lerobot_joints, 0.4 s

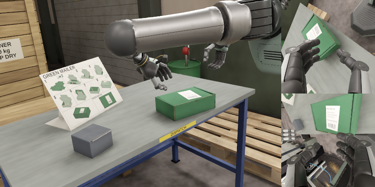R joints 111 57 -118 120 -37 17 -103, 492 -104 234, 9 63 -77, -12 -76 -64, 39, tips 0 -29 145, 23 28 147, 0 28 146, -23 28 147. L joints 83 67 -87 108 -60 30 79, 485 199 208, -5 -68 -73, -54 63 -55, 40, tips 0 29 145, 23 -28 147, 0 -28 147, -23 -28 147. Torso joints 762. Base. Camera -347 906 541, 78 -54 -33, -59 -80 -8
{"right_j1.pos": 111.1, "right_j2.pos": 57.0, "right_j3.pos": -117.7, "right_j4.pos": 119.9, "right_j5.pos": -37.1, "right_j6.pos": 17.2, "right_j7.pos": -103.0, "right_grip.pos": 31, "right_thumb_x.pos": 0.0, "right_thumb_y.pos": -29.1, "right_thumb_z.pos": 144.5, "right_index_x.pos": 23.0, "right_index_y.pos": 28.4, "right_index_z.pos": 146.8, "right_middle_x.pos": 0.0, "right_middle_y.pos": 27.9, "right_middle_z.pos": 146.3, "right_ring_x.pos": -23.0, "right_ring_y.pos": 28.1, "right_ring_z.pos": 146.7, "left_j1.pos": 83.3, "left_j2.pos": 66.9, "left_j3.pos": -86.5, "left_j4.pos": 107.6, "left_j5.pos": -60.3, "left_j6.pos": 29.9, "left_j7.pos": 79.3, "left_grip.pos": 32, "left_thumb_x.pos": 0.0, "left_thumb_y.pos": 29.5, "left_thumb_z.pos": 145.1, "left_index_x.pos": 23.0, "left_index_y.pos": -27.7, "left_index_z.pos": 146.7, "left_middle_x.pos": 0.0, "left_middle_y.pos": -28.2, "left_middle_z.pos": 146.9, "left_ring_x.pos": -23.0, "left_ring_y.pos": -27.8, "left_ring_z.pos": 146.5, "t1.pos": 762.0, "forward.pos": 0.0, "left.pos": 0.0, "turn_left.pos": 0.0}

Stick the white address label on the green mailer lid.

{"done": true}
